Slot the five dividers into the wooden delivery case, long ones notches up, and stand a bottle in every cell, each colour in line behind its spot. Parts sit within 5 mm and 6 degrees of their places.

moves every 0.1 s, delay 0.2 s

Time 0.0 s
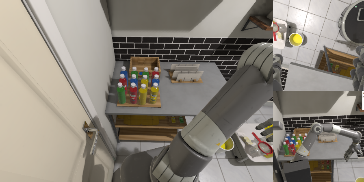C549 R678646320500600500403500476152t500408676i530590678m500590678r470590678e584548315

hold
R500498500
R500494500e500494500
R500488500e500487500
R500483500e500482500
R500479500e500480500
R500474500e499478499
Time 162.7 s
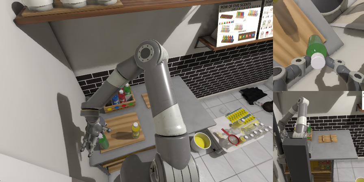C549 R442703330496600492457491410025t500473675i530621660m500522677r470619662e515567351

R501498500i500492506r500492506
R501491500i500492505r500492505
R500482501i500492505r500495503
R503472506i500492505r500498501
R506464512500501500500i500492505r500496502
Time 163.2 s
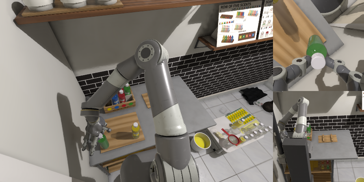C549 R442701330496600492457491410024t500474675i530611668m500522677r470609670e516566351

R511462524499502500500i500492505
R515465533499503500500e533489494
R517471539500503500500r500495502e531493496
R518475541500503500500
R518477542500504500500r500496502
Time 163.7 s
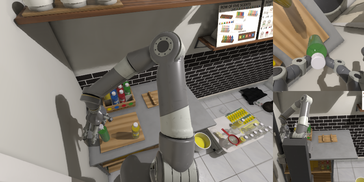C549 R446683340495600492455490411024t500474675i530599675m500522677r470603673e530557346

R519477542500504499500r500495502
R520478543500503499500
R519478543500503500500
R519478543500504500500
R519478543500504499500
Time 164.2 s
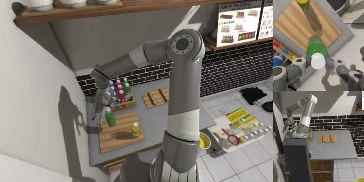C549 R457670366495600492449490415024t500474675i530598675m500522677r470595676e544555344

R519479543501504499500e508504501
R518479542501504500500e507505502
R519478543500503500500
R519477543500503500500
R518478542501504499500
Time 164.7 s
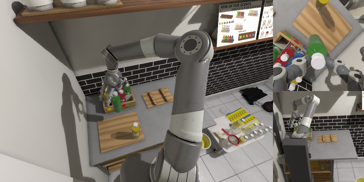C549 R466659387494599492443490418024t500474675i530598675m500522677r470595676e549556344

R519479542501504499500
R519481544500503500500
R520486544500503500500
R519500543501504499500
R517516538501504499500
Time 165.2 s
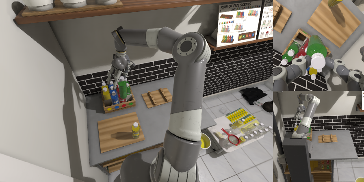C549 R476648412493599492438489422024t500474675i530598675m500522677r470595676e547559347

R511532527e500528518
R506544515501501500500
R503548506
R501545501
R500535498
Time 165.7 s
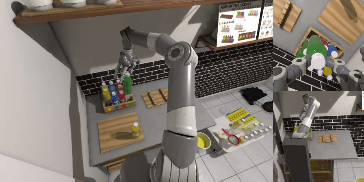C549 R483660429494599492434490425024t500474675i530598675m500521677r470595676e545573356

R500525499
R500512499
hold
hold
hold
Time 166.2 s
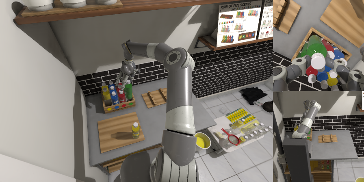C549 R484678430494600493434490425024t500474675i530598675m500521677r470595676e545580359

hold
hold
R500505500
R501512499
R501517499501500499500
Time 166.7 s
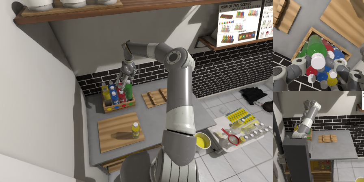C549 R484678430493600493434490425024t500474675i530598675m500522677r470595676e545580360

R500520500
R499527499e501518507
R500533500e502522508
R501532500e500519507
R500526500e499514505
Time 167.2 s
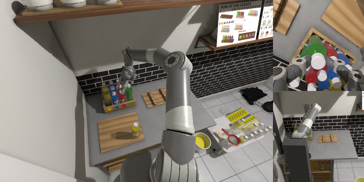C549 R484693430495600493434491425024t500474675i530598675m500521677r470595676e546588363

R500518499
R500511499
R500504500
hold
hold
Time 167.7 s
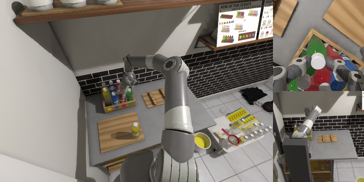C549 R484702430494600494434492425024t500474675i530598675m500522677r470595676e545593364

Rt500518494m500473489
Rt500506498m500490497
R500498499t500499500m500501500
R500496499t500498500m500502500
R500487499t500497500m500503500
R501477496t500496500m500503500
R504472481t500495500i500513492m500506500r500514493
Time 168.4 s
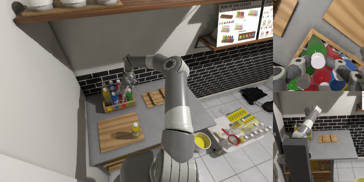C549 R484700430494600494434492425030t500471675i530598675m500524678r470595676e545592364

R507474465499499500500i500519487r500520489
R509480455t500498500i500520487r500522486
R510486450499499500500i500515489r500516489e527470479
R510491448499499500500i500510492r500512491e526474479
R510493447r500508494e522475478
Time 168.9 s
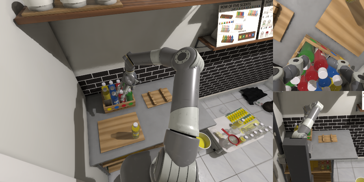C549 R487688414494600494435492424040t500467676i530617663m500530678r470614665e553578357

R510495447499498500500i500505496
R509496447
R509497447498499501500
R510498448498499501500e515482478
R511499448499498500500e513483478
